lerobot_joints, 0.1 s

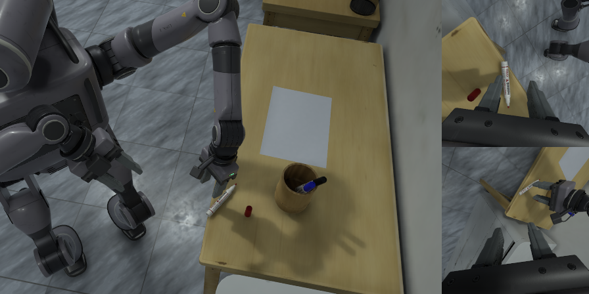R joints 117 7 -85 103 -87 69 -76, 364 112 273, 33 44 -83, -5 89 45, 44. L joints -35 134 16 110 -49 50 -65, 410 309 98, 2 -20 -98, -100 -3 -2, 44. Torso joints 274. Camera 792 10 1014, -43 35 -83, 57 82 6
{"right_j1.pos": 116.6, "right_j2.pos": 6.9, "right_j3.pos": -84.9, "right_j4.pos": 102.9, "right_j5.pos": -87.1, "right_j6.pos": 68.6, "right_j7.pos": -76.2, "right_grip.pos": 47, "left_j1.pos": -35.2, "left_j2.pos": 134.2, "left_j3.pos": 16.2, "left_j4.pos": 109.8, "left_j5.pos": -48.9, "left_j6.pos": 49.6, "left_j7.pos": -64.9, "left_grip.pos": 47, "t1.pos": 273.9}

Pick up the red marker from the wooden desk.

{"right_j1.pos": 116.4, "right_j2.pos": 7.4, "right_j3.pos": -85.1, "right_j4.pos": 104.2, "right_j5.pos": -89.3, "right_j6.pos": 66.8, "right_j7.pos": -74.6, "right_grip.pos": 47, "left_j1.pos": -39.2, "left_j2.pos": 135.0, "left_j3.pos": 16.5, "left_j4.pos": 107.3, "left_j5.pos": -48.0, "left_j6.pos": 45.8, "left_j7.pos": -58.0, "left_grip.pos": 47, "t1.pos": 273.8}
